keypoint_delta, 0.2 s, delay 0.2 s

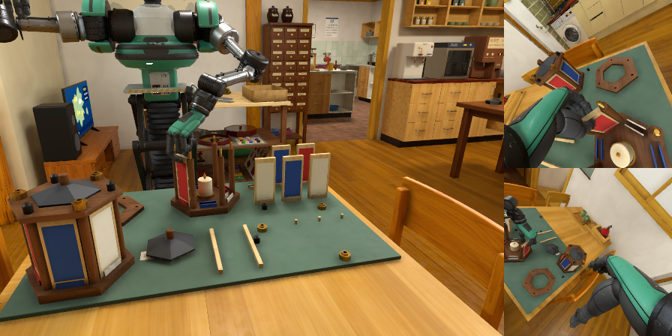R -579 -90 918, 1 100 0, 55 -1 -83, 96, tips 15 -12 123, 21 106 124, 4 106 125, -13 107 122, -28 104 102. L -200 292 905, 1 100 5, 76 -4 65, 7, tips 16 -39 124, 21 -61 124, 4 -61 122, -10 -40 66, -21 -39 60. Base. Camera 468, 0 34 94, 100 0 0

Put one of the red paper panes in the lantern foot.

R500500500 L500499500503500503496501497t500502500i500498500m500498500r500500500l500500500 B500500500
